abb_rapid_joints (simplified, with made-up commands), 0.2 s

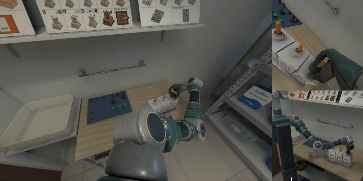R joints -48 17 109 68 69 -78 -54, -214 -658 183, -1 2 -100, 60 -80 -2, 39, tips 15 19 124, 24 74 125, 7 74 125, -10 40 65, -21 39 58. Torso joints 815. Base. Head -84 45. Camera 55 -86 779, 7 -70 -71, -99 -10 0
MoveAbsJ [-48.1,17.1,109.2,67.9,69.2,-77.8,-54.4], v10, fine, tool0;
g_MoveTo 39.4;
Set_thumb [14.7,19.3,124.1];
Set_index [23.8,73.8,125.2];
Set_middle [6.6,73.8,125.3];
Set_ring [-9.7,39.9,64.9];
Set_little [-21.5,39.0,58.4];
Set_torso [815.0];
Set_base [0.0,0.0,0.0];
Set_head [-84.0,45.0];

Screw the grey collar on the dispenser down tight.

MoveAbsJ [-42.0,11.6,108.6,82.1,49.5,-70.4,-20.6], v300, fine, tool0;
g_MoveTo 23.6;
Set_thumb [16.6,37.0,120.1];
Set_index [22.7,64.1,123.1];
Set_middle [5.5,63.9,122.4];
Set_ring [-9.7,39.9,62.6];
Set_little [-20.4,39.0,56.4];
Set_torso [815.8];
Set_base [-0.1,0.0,0.0];
